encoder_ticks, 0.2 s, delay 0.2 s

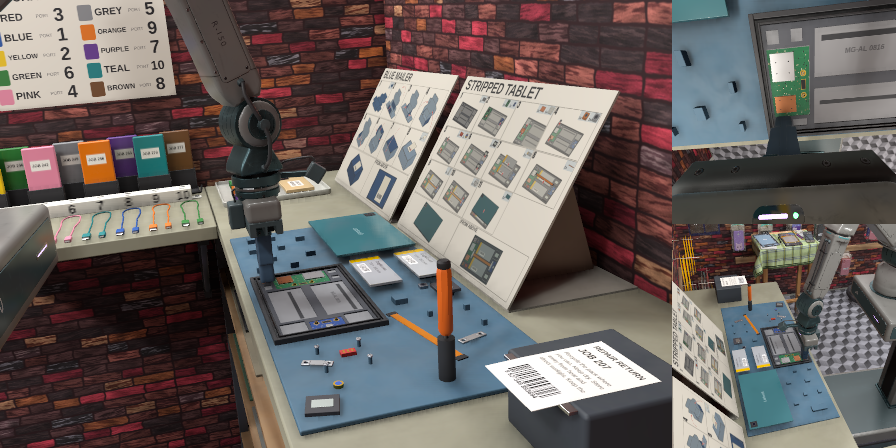R joints -26 44 -2 117 4 19 18, 459 185 25, 0 0 -100, 5 -100 0, 0. Torso joints 571. Base. Camera 406 -747 359, 17 95 -28, 98 -19 -8
1750,2552,2030,3379,2090,2261,2257,0,571,0,0,2048

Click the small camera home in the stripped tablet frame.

1746,2516,1991,3349,2139,2331,2337,0,571,0,0,2048
